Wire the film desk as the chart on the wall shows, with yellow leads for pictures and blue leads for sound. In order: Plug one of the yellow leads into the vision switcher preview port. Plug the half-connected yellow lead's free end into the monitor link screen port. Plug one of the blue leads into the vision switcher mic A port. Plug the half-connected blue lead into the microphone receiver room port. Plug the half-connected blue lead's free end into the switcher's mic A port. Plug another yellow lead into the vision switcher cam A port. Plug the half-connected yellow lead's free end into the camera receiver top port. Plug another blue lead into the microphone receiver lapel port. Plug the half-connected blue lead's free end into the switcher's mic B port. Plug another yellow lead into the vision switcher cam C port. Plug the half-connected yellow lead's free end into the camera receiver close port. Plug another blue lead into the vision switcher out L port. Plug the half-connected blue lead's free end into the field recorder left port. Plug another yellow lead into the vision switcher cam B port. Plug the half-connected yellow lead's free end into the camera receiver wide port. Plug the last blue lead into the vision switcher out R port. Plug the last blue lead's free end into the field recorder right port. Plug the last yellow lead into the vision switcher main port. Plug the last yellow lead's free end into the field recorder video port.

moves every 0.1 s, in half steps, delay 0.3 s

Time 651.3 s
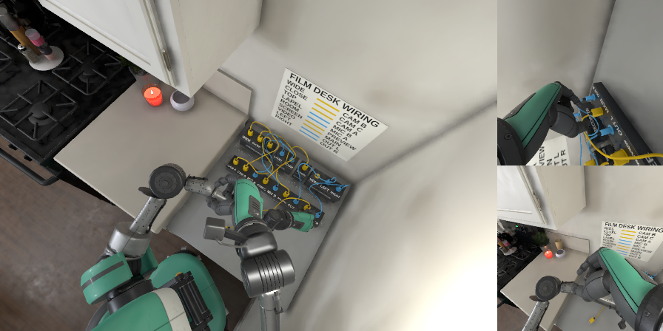C568 R492629287439574527541500591010t515529624i515565626m506543574r490540566l478539559e517658196 L570730296541567562416500555016t515475625i515431625m506457574r490460566l478461559e454677308

L462466497478510526500
L450462496476510528500
L440468493473510530500
L432472492473510530500e471504516
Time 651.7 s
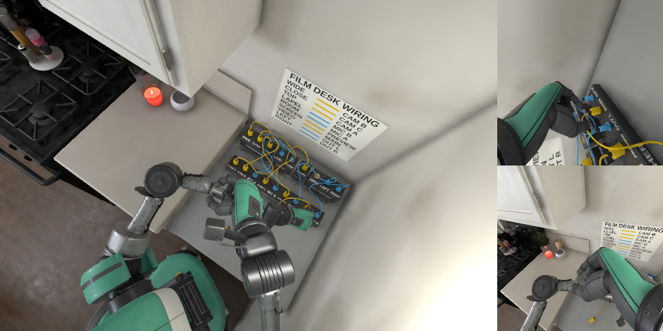C568 R492629287439574527541500591010t515529624i515565626m506543574r490540566l478539559e517658196 L567727295536575556418496557016t515475625i515431625m506457574r490460566l478461559e452675308

L428478492473512530500e473504514
L428484492473510530500
L428494492475510532500
L428500494475510532500
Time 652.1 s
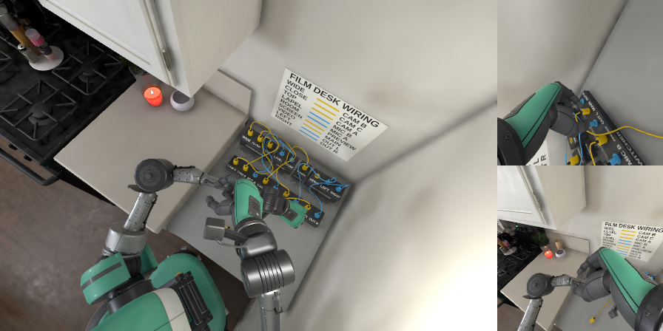C568 R492629287439574527541500591010t515529624i515565626m506543574r490540566l478539559e517658196 L553720293521591536425491566016t515475625i515431625m506457574r490460566l478461559e445675311

L428506494475510532500
L428512494475510532500e483514511
L428518492475510532500e483516511
L432526492475510532500e487522511
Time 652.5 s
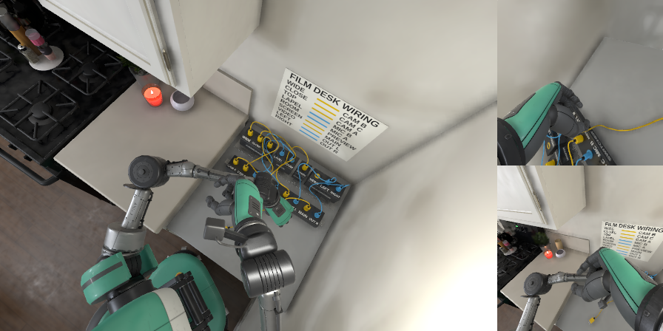C568 R492629287439574527541500591010t515529624i515565626m506543574r490540566l478539559e517658196 L537719291503598518433489573016t515475625i515431625m506457574r490460566l478461559e440678314

L434532492475510532500e489526511
L438540495475510532500e491524509
L440544495475510532500
L448548496475508532500
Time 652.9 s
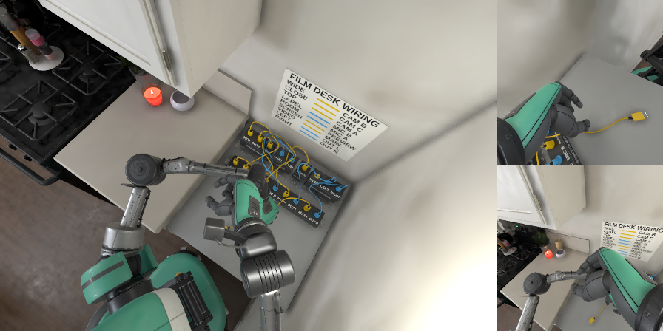C568 R491629287439574527541500591010t515529624i515565626m506543574r490540566l478539559e517658196 L522723288483599501442489580016t515475625i515431625m506457574r490460566l478461559e436681316

L458548496475510532500
L470546497475510530500
L478542498476510528500
L486536499478508526500
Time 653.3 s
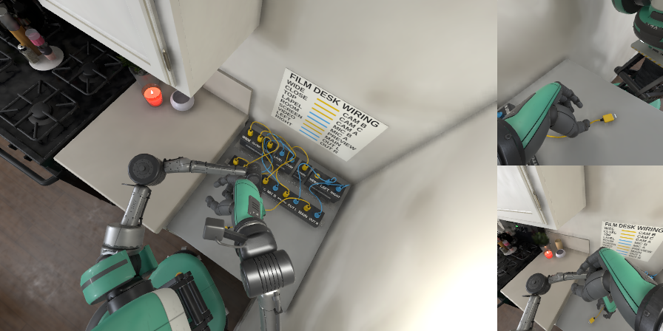C568 R491629287439574527541500591010t515529624i515565626m506543574r490540566l478539559e517658196 L509732287461591485449493586016t515475625i515431625m506457574r490460566l478461559e435687318

L490530499482508523500
L494522498489506515500e521514494
L496516498e510502497
hold
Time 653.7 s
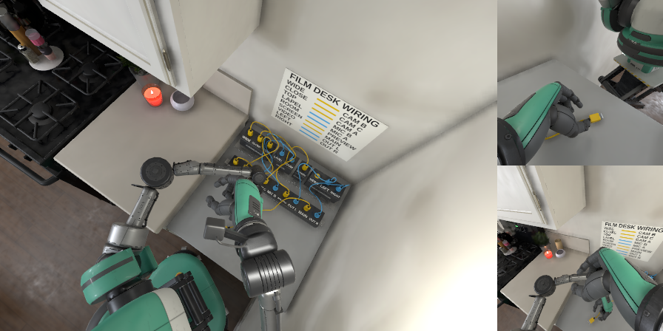C568 R492629287439574527541500591010t515529624i515565626m506543574r490540566l478539559e517658196 L505740286443578473456499590016t515475625i515431625m506457574r490460566l478461559e441694318

hold
L498498500
hold
hold
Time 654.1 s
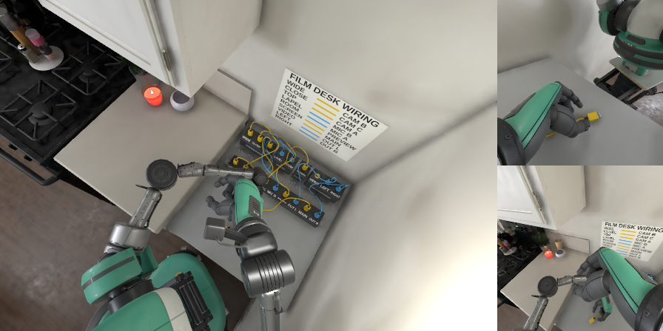C568 R492629287439574527541500591010t515529624i515565626m506543574r490540566l478539559e517658196 L504743286439574472458500591016t515475625i515431625m506457574r490460566l478461559e444696317

hold
L492506495
L483512491
L479520490
L479524490500498500500
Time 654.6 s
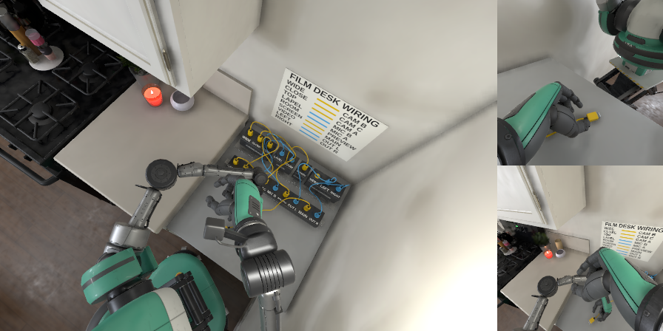C568 R492629287439574527541500591010t515529624i515565626m506543574r490540566l478539559e517658196 L504743286439574472458500591016t515475625i515431625m506457574r490460566l478461559e444696317

L483528493
L487528493
L492522495
L496514498
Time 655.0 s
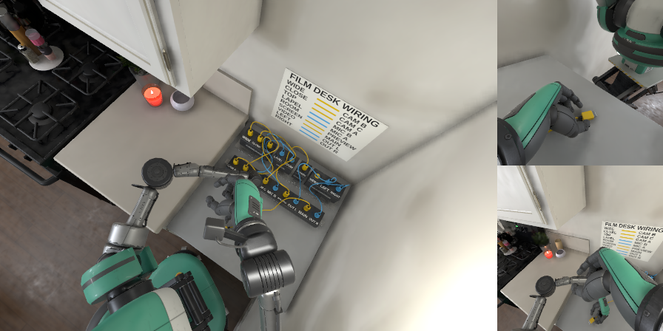C568 R491629287439574527541500591010t515529624i515565626m506543574r490540566l478539559e517658196 L500747284439574472458500591016t515475625i515431625m506457574r490460566l478461559e440698319

hold
hold
Lt499496500i500503500
Lt499494500i500505500
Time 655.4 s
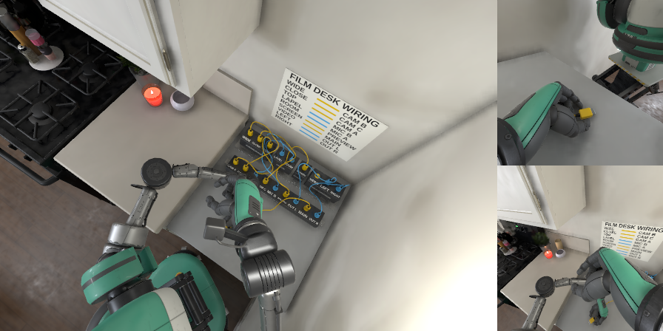C568 R491629287439574527541500591010t515529624i515565626m506543574r490540566l478539559e517658196 L498752283439574471457500590016t516475625i515432625m506457574r490460566l478461559e439700319

hold
Lt499494500i500506500
Lt498494500i500505500
Lt499496500i501506500
Lt500488496i502512496m500500499r500500499l501500499
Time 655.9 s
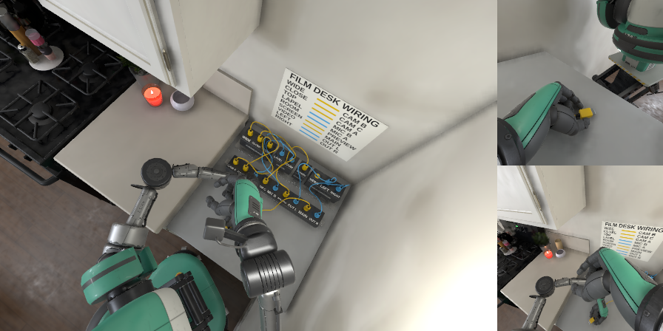C568 R491629287439574527541500591010t515529624i515565626m506543574r490540566l478539559e517658196 L498752283439574471457500590010t516471625i515435626m506457574r490460566l478461559e439700319

L498504500t501476490i504523490m500500497r500500497l501500497
L498502500t503467484i506531484
L500496500t502467485i505530486m500500497r500500497l501500497
L500488500m500500497r500500497
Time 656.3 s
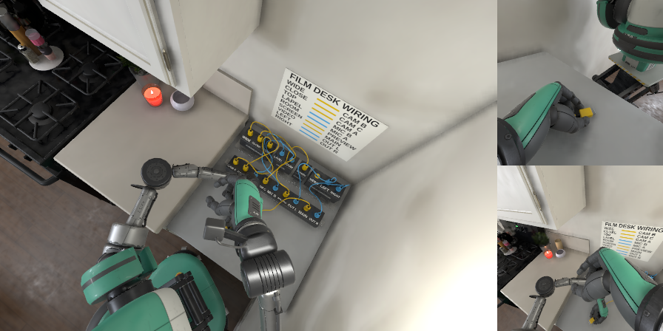C568 R491629287439574527541500591010t515529624i515565626m506543574r490540566l478539559e517658196 L498752283439574471457500590006t517468625i516438626m506456574r490460566l479461559e439700319

L500478500t501471488i505527488m500500497l500500498
L500474500t501479492i503521492m500500497r500500497l500500498
L500476500t501485495i502515495m500500497l500500498e500484498
L500482500m500500497r500499497l500499498
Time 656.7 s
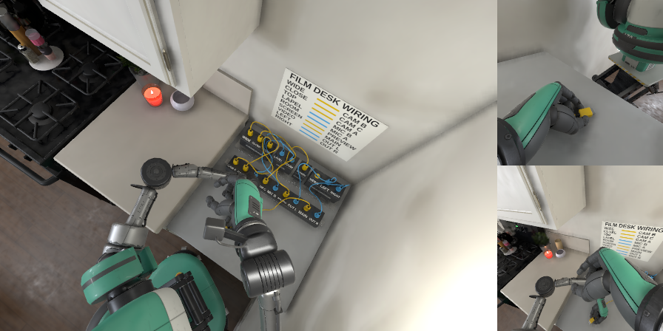C568 R491629287439574527541500591010t515529624i515565626m506543574r490540566l478539559e517658196 L498751283439574471457500590005t517467624i516439625m506456571r490460562l479461556e438699319

L500490498m500500497l500499498
Lm500500497
L500498500r500499499l500499499
Lm500499498
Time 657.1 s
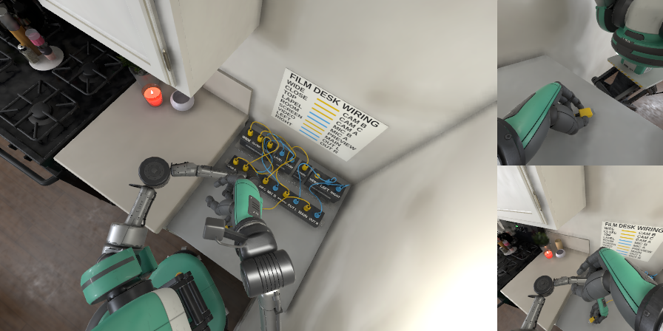C568 R491629287439574527541500591010t515529624i515565626m506543574r490540566l478539559e517658196 L498746283439574472457500590005t516467624i515438626m506456567r490460559l479461553e438697319

hold
Lr499499499l500499499
L504490500502500496500
L510476505509496491500
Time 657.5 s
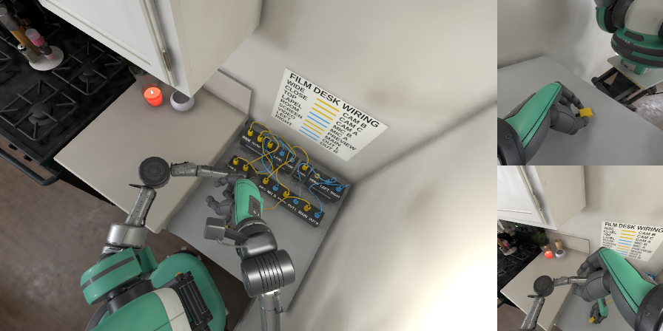C568 R492629287439574527541500591010t515529624i515565626m506543574r490540566l478539559e517658196 L498746283439574471457500590006t516467624i515438626m507455563r490459557l478459551e438697319

L521456512513494483500
L534440521518492477500
L550430528522490474500
L563432535524490472500e513460489
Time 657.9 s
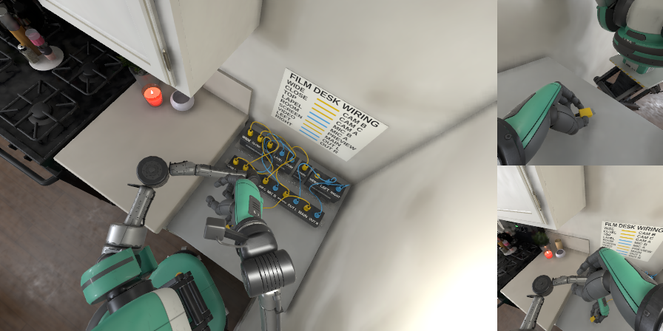C568 R492629287439574527541500591010t515529624i515565626m506543574r490540566l478539559e517658196 L500743284443578474456498590006t516467624i515438626m507455563r490458556l478458551e437696319

L573438540524492472500e525460484
L579446543522492472500t502483494i503517494r500499500e534466483
L583452545522490472500t502479493i503520493e536474481
L582458547522490472500t503476491i504523491e540478479
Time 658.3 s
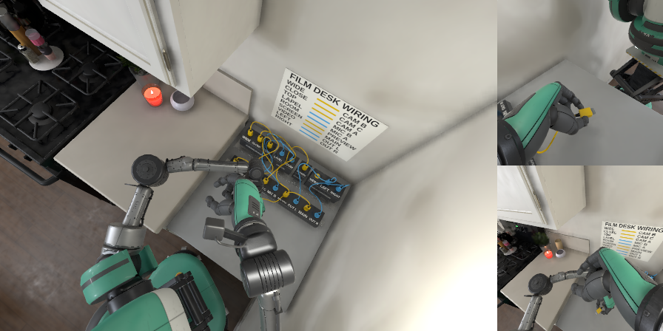C568 R491629287439574527541500591010t515529624i515565626m506543574r490540566l478539559e517658196 L511729291461591484449493586006t516467624i515438626m507455563r490458556l478458551e437689318

L584466547524490472500t503473490i505526489e540482477
L586472547524490472500t503471488i505529487e542486475
L588476548524490472500t504468486i506531485e545484472
L588482550524490472500i506531485
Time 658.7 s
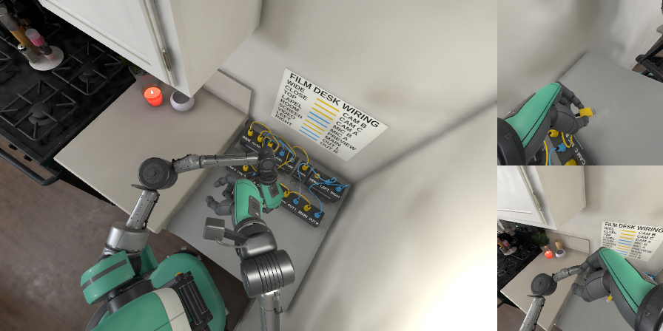C568 R491629287439574527541500591010t515529624i515565626m506543574r490540566l478539559e517658196 L529720301480598497441491581005t516467624i517438626m507455563r490457556l478458550e445683314

L590484550525490470500
L590492550525492470500
L590498550525492470500
L590504550525490470500
